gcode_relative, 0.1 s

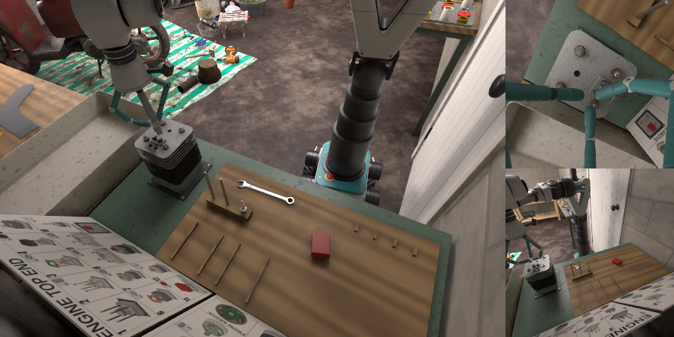R 503 -505 184, 0 0 -100, 99 -17 0, 18, tips 0 -15 167, 13 8 167, -13 8 167. Base. Camera 905 -74 662, -57 -25 -78, -32 94 -7

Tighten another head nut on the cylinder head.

G91 G1 X-2.3 Y3.0 Z0.0 A0.0 B0.0 C4.1 S17.9
